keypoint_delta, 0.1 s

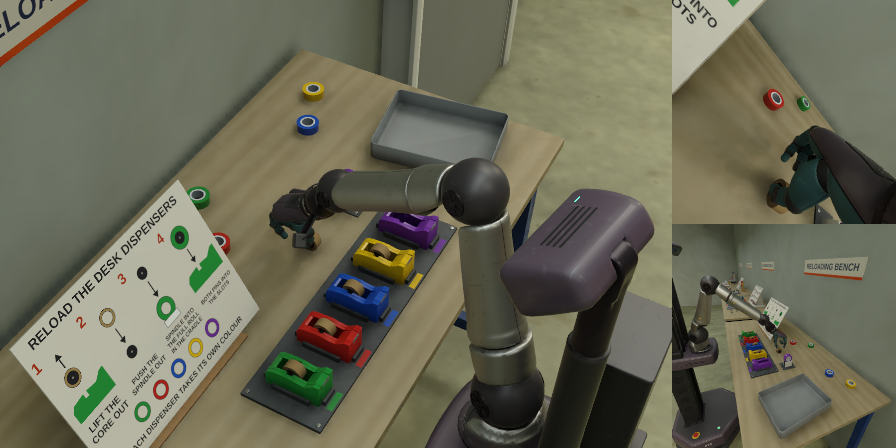R -77 1407 1335, 11 98 18, -87 0 49, 21, tips 15 22 124, 15 72 125, 6 44 74, -10 41 66, -21 39 60. Base. Camera 1440, 0 72 70, 100 0 0

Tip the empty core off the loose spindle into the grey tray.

R532475516474505466486504459t500503499i500497500m500500499r500500499l500500499
